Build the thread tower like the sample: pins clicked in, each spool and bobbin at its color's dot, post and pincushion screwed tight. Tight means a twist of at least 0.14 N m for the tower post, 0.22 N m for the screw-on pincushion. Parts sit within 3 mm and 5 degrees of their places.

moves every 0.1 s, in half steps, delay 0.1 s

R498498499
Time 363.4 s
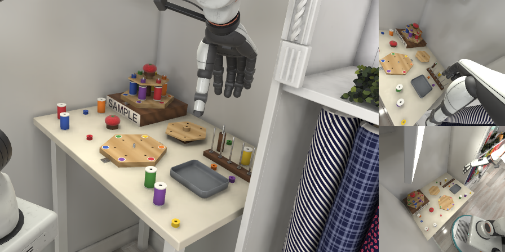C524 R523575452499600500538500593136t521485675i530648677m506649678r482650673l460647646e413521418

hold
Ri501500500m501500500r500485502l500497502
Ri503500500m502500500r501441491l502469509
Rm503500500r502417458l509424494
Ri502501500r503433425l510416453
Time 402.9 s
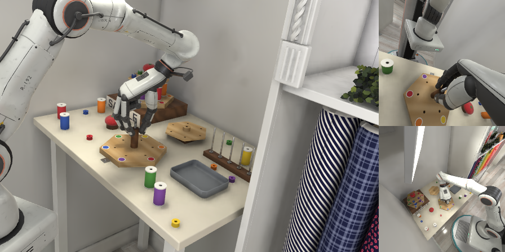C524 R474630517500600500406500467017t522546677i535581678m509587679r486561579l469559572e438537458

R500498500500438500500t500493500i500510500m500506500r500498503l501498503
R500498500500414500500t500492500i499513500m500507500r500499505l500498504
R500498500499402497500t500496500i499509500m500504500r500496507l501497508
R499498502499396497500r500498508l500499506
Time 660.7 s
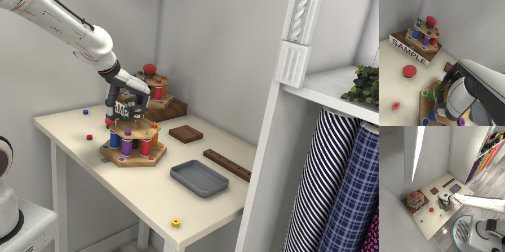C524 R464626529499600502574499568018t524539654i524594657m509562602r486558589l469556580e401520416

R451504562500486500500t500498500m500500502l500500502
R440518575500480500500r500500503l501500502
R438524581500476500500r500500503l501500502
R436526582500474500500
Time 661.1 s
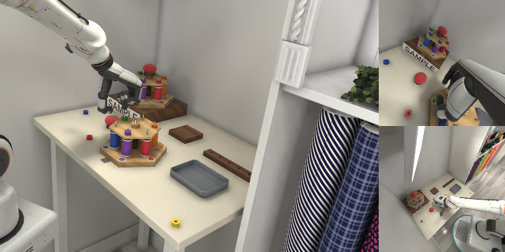C524 R455627541499600501567500574023t524535655i524598657m509561605r486558591l469556582e404520422

R433528583500474500500r500499502l501499502
R434528582502472501500
R436526580502474501500
R438524581502474501500
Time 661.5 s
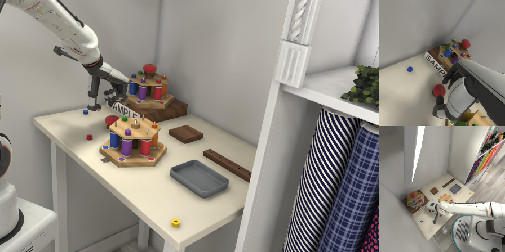C524 R440633559500600499551500586023t524535654i524598657m509562605r486557594l470555585e407522437

R439524577504474501500
R447524567504478501500
R454520559504482501500
R464518547
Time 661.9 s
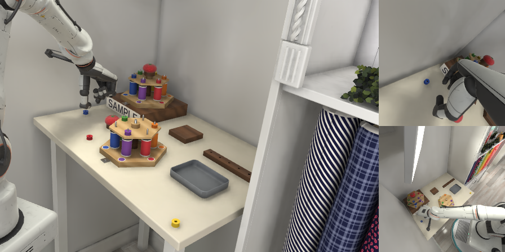C524 R426640577501600499532501595023t524535654i524598657m509562605r486557594l470555585e407527454

R472518535
R482516522
R492512510
hold
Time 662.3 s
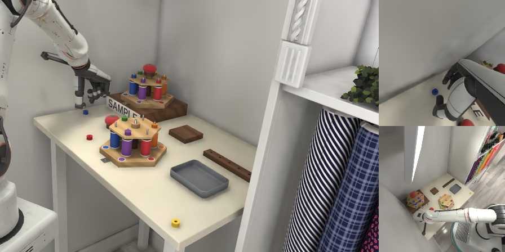C524 R420644584500600500530500595023t524535654i524598657m509562605r486557594l470555585e406530459

hold
hold
hold
hold
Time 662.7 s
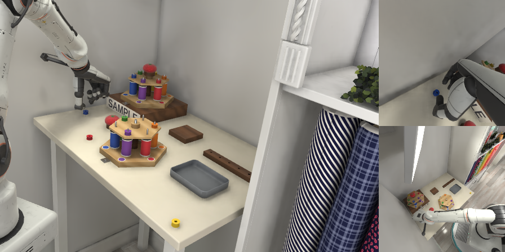C524 R420645584500600500530500595023t524535654i524598657m509562605r486557594l470555585e406530459

hold
R501498496
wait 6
R497508495t501505500i501495500
R494520494
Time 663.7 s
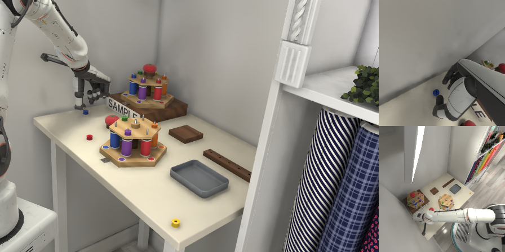C524 R420645584500600500530500595023t524535654i524598657m509562605r486557594l470555585e406530459

R496526494i500495500
R499520497500498500500t500502500i500495500
R501514498i501495500
R501510498t500502500i501495500
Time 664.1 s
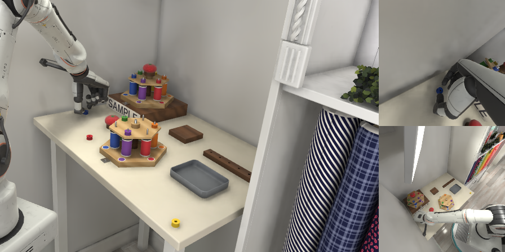C524 R419650583500600500530500595015t525540654i524592657m509561605r486557594l470555585e406531461

Rt500503500i501495500
R501500496t500503500i500495500
Rt500504500i500495500
Rt500504500i500495500
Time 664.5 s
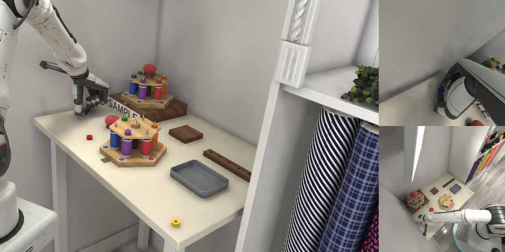C524 R419651583500600500530500596008t525544655i525585657m509561605r486557594l470555585e406531462

Rt500504500i501494500
Rt500499500i500499499
Rt500502498i500496497m500500499r500500498l500501498
Rt501506497i501494496m500500495r500500496l501500496
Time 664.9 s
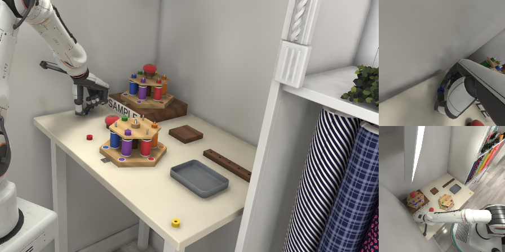C524 R419651583500600500530500596005t524546655i526582658m509561605r486557594l470555585e407531462

R501496496t501509496i502492496r500500496l501501496
R506486489500502500500i501493497m500500495r500500496l501501496
R514474477500504500500t501509497i501492497m500500496r500500496l501501496
R525464456500510500500i501491496m500500496r500500496
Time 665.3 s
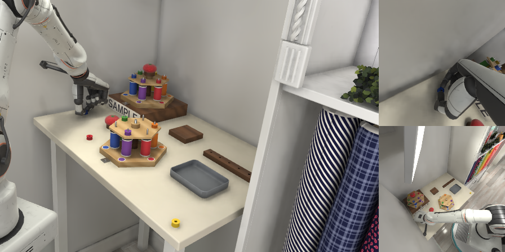C524 R420650583500600500530500595004t525547654i526581656m509562600r486557589l470556580e406531461

R535460436500514500500m500500496r500501496l500501497
R542458421500518500500m500500496r500501496l500501497
R549458413500520500500m500500496r500501496l500501497
R550460411498520499500m500501496r499501496l500501497
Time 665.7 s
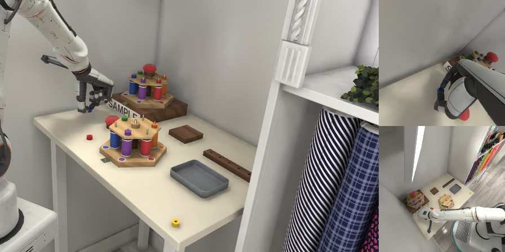C524 R428641568500600501541499591004t525547654i526581657m509562593r486558584l470558575e406524443

R550460409497520501500
R550460411497520501500m500502498r499502498l500501498
R550460411496520499500
R550460411496520499500
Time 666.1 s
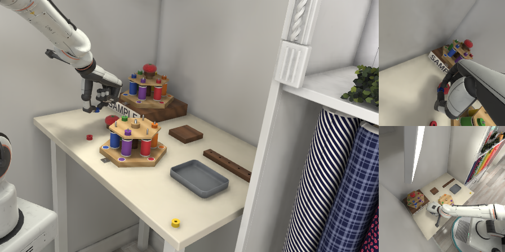C524 R438633551499600502553499585004t525547654i526581657m509563590r486559580l469559573e405521429

R550460411496520499500r500502499
R550460411496520499500
R549462415496520499500
R544466422498518499500
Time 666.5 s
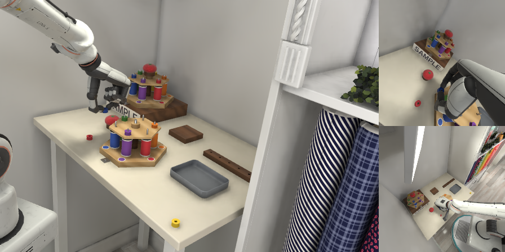C524 R449624532500600501565499576005t525547654i526581657m509564589r486561579l469559572e400520412

R539472433498514499500
R533480443496508499500
R527488456496504499500
R517498472
